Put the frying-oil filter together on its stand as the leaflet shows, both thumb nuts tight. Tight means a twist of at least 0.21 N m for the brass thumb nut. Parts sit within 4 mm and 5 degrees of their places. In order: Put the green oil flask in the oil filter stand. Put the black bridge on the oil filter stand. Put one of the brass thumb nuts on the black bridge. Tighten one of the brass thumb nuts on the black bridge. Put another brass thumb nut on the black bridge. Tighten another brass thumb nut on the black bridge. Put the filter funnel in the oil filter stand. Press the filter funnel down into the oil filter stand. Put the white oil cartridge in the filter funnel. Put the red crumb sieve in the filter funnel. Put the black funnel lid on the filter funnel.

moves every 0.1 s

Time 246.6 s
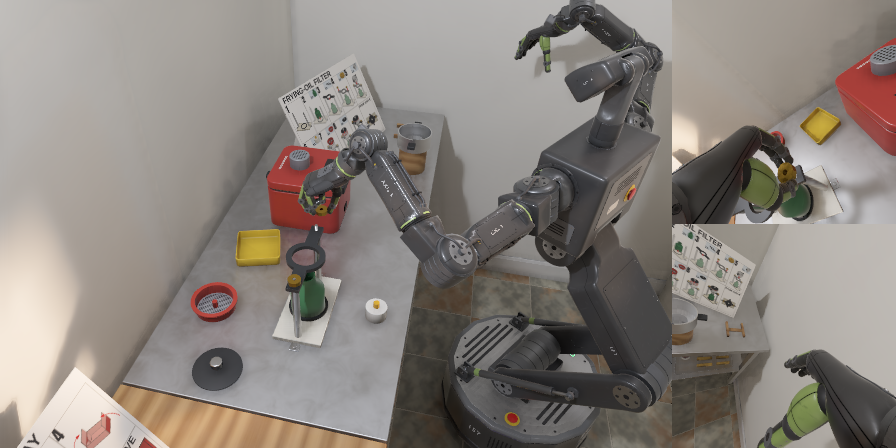C540 R651675656500600500443500582096t515488623i521606624m504606625r487607622l472604602e728670644 L491701500500600500600500491020t516472624i524438625m506435625r490458556l478458551e558688445

L491511485500495500500t500485496i499506498m500509497r500499500
L497511495t499488496i499505498m500507497
L500504499
L501500501
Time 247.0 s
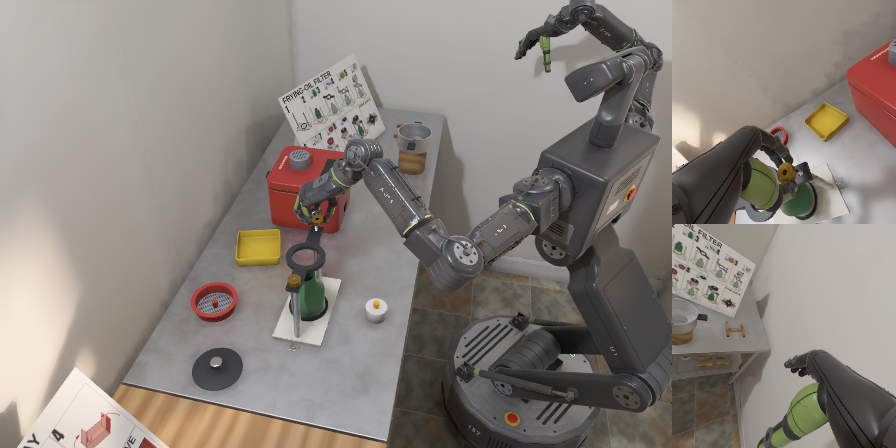C540 R651675656500600500443500582096t515488623i521606624m504606625r487607622l472604602e728670644 L490705497500600500600500493021t515473624i524438625m506435625r490457556l478458551e560687443

Lt500487497
hold
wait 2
L501499501
hold
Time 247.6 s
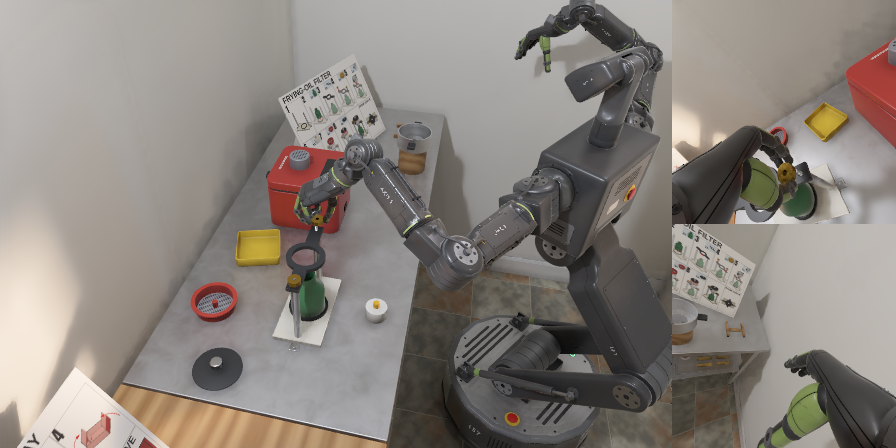C540 R651675656500600500443500582096t515488623i521606624m504606625r487607622l472604602e728670644 L490705497500600500600500493021t515473624i524438625m506435625r490457556l478458551e560687443

hold
hold
L500500503
L500502505
L500503505
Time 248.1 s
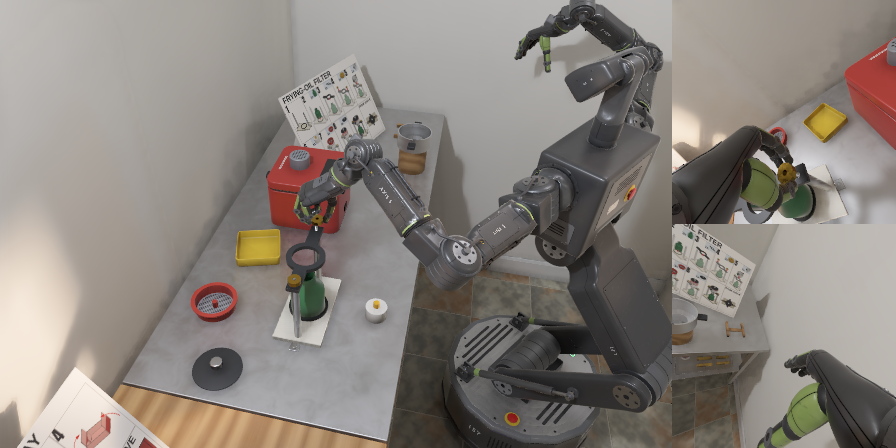C540 R651675656500600500443500582096t515488623i521606624m504606625r487607622l472604602e728670644 L490706499500600500600500493021t515473624i524438625m506435625r490457556l478458551e560687444

L500503503
hold
hold
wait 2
L500499500
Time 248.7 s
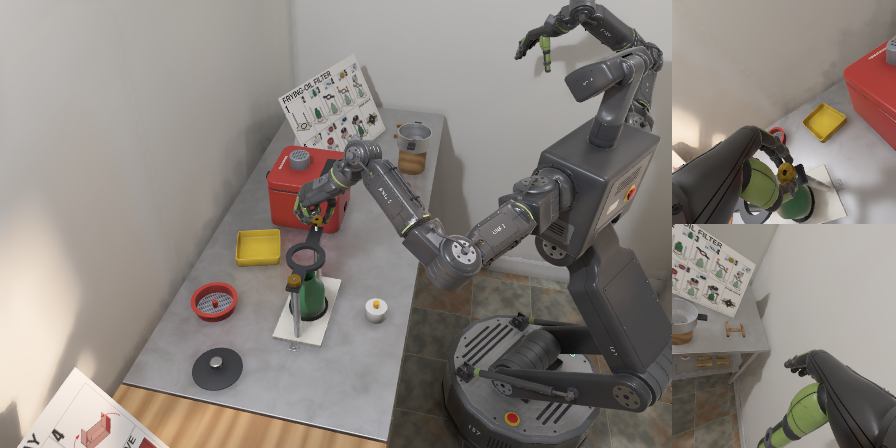C540 R651675656500600500443500582096t515488623i521606624m504606625r487607622l472604602e728670644 L489707499500600500600500493021t515473624i524438625m506435625r490457556l478458551e560687444

L500501500
L500503500
L501504501
L501505501e500503498
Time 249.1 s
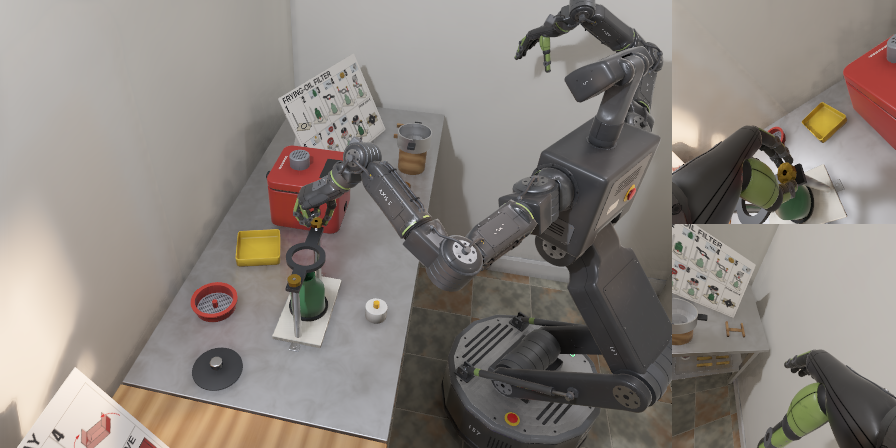C540 R651675656500600500443500582096t515488623i521606624m504606625r487607622l472604602e728670644 L489709499500600500600500493021t515472624i524438625m506435625r490457556l478458551e560687443

L501505500
L501503500
L501503500
L501502500
